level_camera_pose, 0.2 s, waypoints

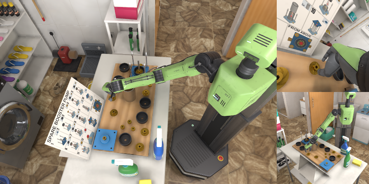R -262 1094 692, 8 99 13, -83 0 55, 19, tips 15 23 124, 15 70 125, 6 43 75, -10 40 67. Base. Camera 1169, -6 84 54, 100 7 0
R435773423508599513417500555019t500500500i500500500m500500500r500500500 B500500500

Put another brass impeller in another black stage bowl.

R435773423509599513416500554019i500499500r500500499
